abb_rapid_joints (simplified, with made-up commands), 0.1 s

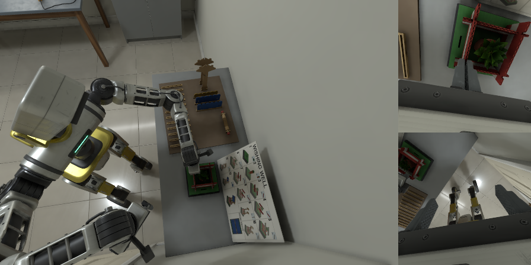R joints 132 28 -106 80 -55 101 -125, 450 -143 449, 0 0 -100, -10 -100 0, 110. L joints 63 33 -67 91 59 -96 84, 506 170 129, 14 7 -99, 55 -84 2, 3. Torso joints 460. Base. Camera 584 -62 1123, -13 38 -92, 91 42 4
T_ROB_R: MoveAbsJ [131.7,28.3,-106.1,79.9,-55.5,101.4,-124.7], v10, fine, tool0;
T_ROB_R: g_MoveTo 110.0;
T_ROB_L: MoveAbsJ [63.5,33.1,-67.0,90.8,59.5,-95.6,83.9], v10, fine, tool0;
T_ROB_L: g_MoveTo 2.7;
Set_torso [460.0];
Set_base [0.0,0.0,0.0];

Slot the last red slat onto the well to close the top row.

T_ROB_L: MoveAbsJ [62.8,33.0,-67.2,90.4,58.9,-94.7,83.7], v40, fine, tool0;
T_ROB_L: g_MoveTo 0.0;
Set_base [-0.3,0.0,0.0];
